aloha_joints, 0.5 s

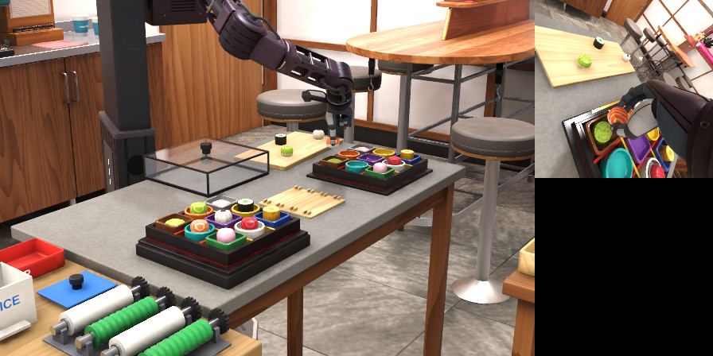R joints -6 66 -18 88 105 -52 -78, 355 -357 95, 0 0 -100, 47 88 0, 26, tips 13 20 104, 20 59 105, 5 58 105, -8 35 51, -18 34 47. Torso joints 830. Base. Camera -461 -1998 607, 34 88 -32, 93 -36 -1
[-0.101, 1.159, -0.313, 1.528, 1.835, -0.902, -1.353, 0.33, 0.013, 0.020, 0.104, 0.020, 0.059, 0.105, 0.005, 0.058, 0.105, -0.008, 0.035, 0.051, -0.018, 0.034, 0.047, 0.830, 0.000, 0.000, 0.000]

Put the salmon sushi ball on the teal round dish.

[0.168, 1.049, -0.334, 1.083, 1.847, -1.153, -1.591, 0.15, 0.013, 0.024, 0.104, 0.020, 0.058, 0.105, 0.005, 0.057, 0.104, -0.008, 0.035, 0.051, -0.018, 0.033, 0.047, 0.830, 0.000, 0.000, 0.000]
